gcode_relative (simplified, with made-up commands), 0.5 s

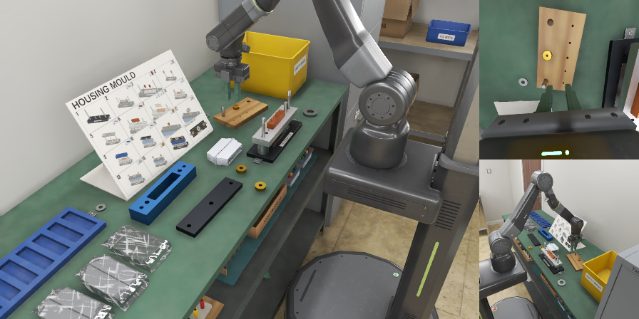R 571 -98 99, -1 -1 -100, -100 1 1, 23. Base. Camera -60 1014 761, 39 -71 -59, -88 -47 -2

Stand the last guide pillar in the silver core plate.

G91 G1 X34.0 Y7.6 Z-15.3
